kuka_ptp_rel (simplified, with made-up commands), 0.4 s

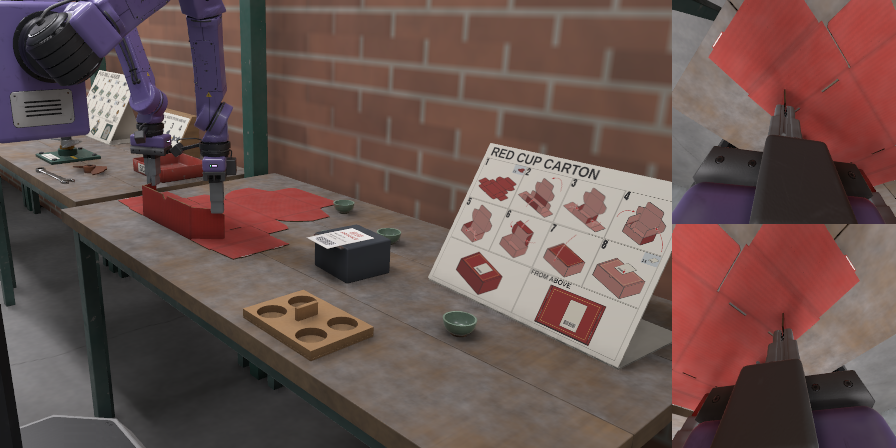R joints 129 -1 15 117 -38 -21 92, 403 -157 80, -1 -1 -100, -58 -81 2, 2. L joints 128 6 17 118 -51 -24 105, 397 164 80, -1 1 -100, 61 -79 -1, 2. Torso joints 807. Base. Camera -325 -1426 509, 62 72 -31, 76 -65 2

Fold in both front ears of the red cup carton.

R: PTP_REL {A1 -5.07, A2 3.05, A3 9.26, A4 -4.41, A5 -10.28, A6 -10.12, A7 -26.37}
R: GRIP(0.0)
L: PTP_REL {A1 -6.25, A2 3.22, A3 9.98, A4 -4.36, A5 -6.62, A6 -10.86, A7 -29.93}
L: GRIP(0.0)
SET_base({forward -0.6, left 0.0, turn_left 0.01})
